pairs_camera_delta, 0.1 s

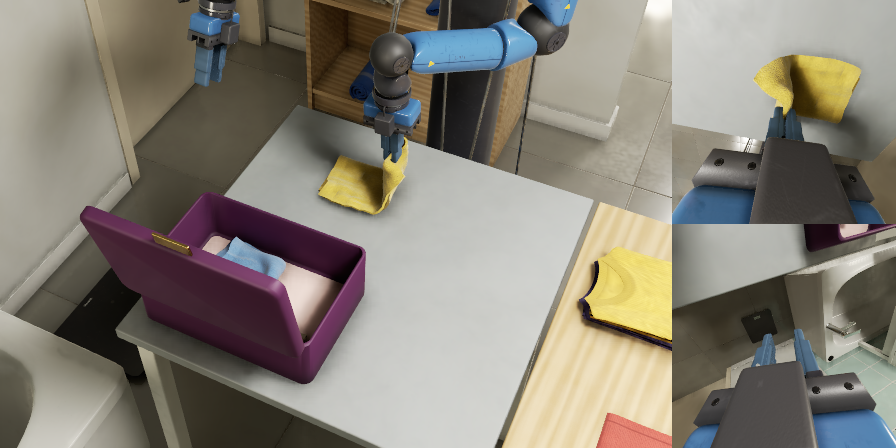R -243 -281 1630, -18 86 47, -46 34 -82, 30. L 108 -136 1631, 6 69 72, -90 -28 34, 5. Base. Camera 1225, 0 -67 -74

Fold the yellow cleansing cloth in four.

R: position x=+0 y=+0 z=+0 | L: position x=-20 y=-8 z=+6 rotation rx=-0.8 ry=+1.8 rz=-1.6 grip=-1 | base forward=+0 left=+0 turn_left=+0.0
